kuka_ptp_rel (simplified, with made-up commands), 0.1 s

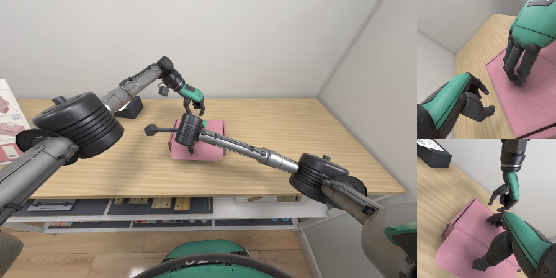R joints 54 17 -67 109 9 -96 71, 485 26 82, 15 0 -99, 99 -8 15, 96, tips 14 -8 123, 21 106 124, 3 106 125, -13 107 122, -28 103 103. L joints 85 2 -73 23 107 -75 -81, 630 11 93, 7 -1 -100, 7 100 0, 17, tips 15 -24 125, 16 -69 125, 6 -43 74, -10 -40 66, -22 -39 60. Torso joints 283. Base. Head -4 43. Camera 117 -7 486, 67 -6 -74, -8 -100 1

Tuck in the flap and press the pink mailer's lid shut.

R: PTP_REL {A1 -0.22, A2 0.29, A3 -1.13, A4 0.16, A5 -2.27, A6 0.70, A7 0.78}
L: PTP_REL {A1 0.02, A2 -0.05, A3 0.01, A4 -0.10, A5 0.01, A6 -0.02, A7 -0.04}
L: GRIP(16.7)
